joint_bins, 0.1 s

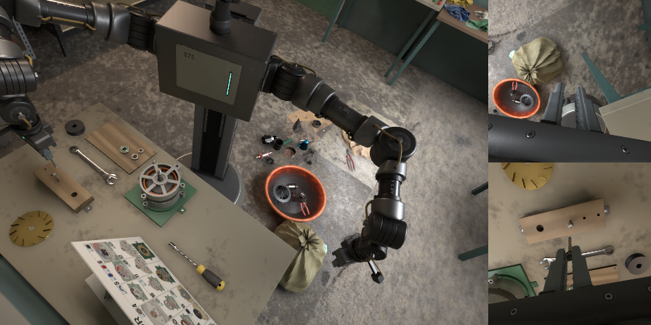R joints 121 45 -125 107 -73 17 -13, 504 -364 185, 0 -1 -100, -34 -94 1, 9. L joints 105 65 -124 74 -72 12 -51, 478 619 75, 1 -1 -100, 51 -86 1, 17. Torso joints 725. Base. Camera 858 215 973, -58 -1 -81, -27 95 18

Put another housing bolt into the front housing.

126 120 134 131 129 129 141 0 128 128 128 128 128 128 128 38 128 128 128 128
